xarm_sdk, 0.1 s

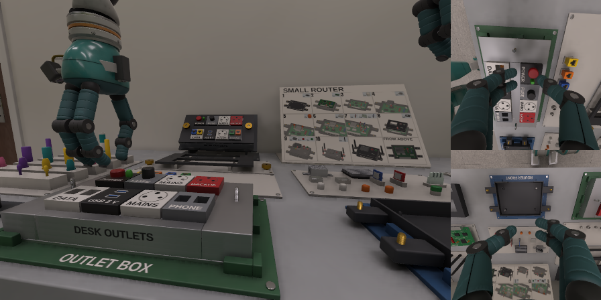R 414 -231 216, 0 0 -100, 0 100 0, 30, tips 0 -24 146, 12 23 147, -12 23 147. L 434 213 86, 0 0 -100, 100 -5 0, 32, tips 0 27 148, 12 -22 146, -12 -22 147. Base. Camera 184 10 133, 98 11 -16, 11 -99 0
right.set_servo_cartesian([413.9, -230.7, 215.8, 179.9, 0.0, 179.9])
right.set_gripper_position(205)
right.move_thumb(0.0, -24.1, 145.6)
right.move_index(11.5, 23.5, 146.7)
right.move_middle(-11.5, 23.5, 146.7)
left.set_servo_cartesian([434.0, 212.9, 86.0, -179.9, 0.2, 87.2])
left.set_gripper_position(218)
left.move_thumb(0.0, 27.3, 147.6)
left.move_index(11.5, -22.3, 146.3)
left.move_middle(-11.5, -21.8, 146.5)
base.move(0.0, 0.0, 0.0)

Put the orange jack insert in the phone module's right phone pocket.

right.set_gripper_position(207)
right.move_thumb(0.0, -24.3, 145.6)
right.move_index(11.5, 23.0, 147.0)
right.move_middle(-11.5, 23.0, 147.0)
left.set_servo_cartesian([470.0, 205.8, 90.0, -179.7, 0.2, 87.2])
left.set_gripper_position(204)
left.move_thumb(0.0, 24.3, 145.6)
left.move_index(11.5, -22.9, 146.3)
left.move_middle(-11.5, -22.3, 146.5)
base.move(-0.1, 0.1, 0.0)
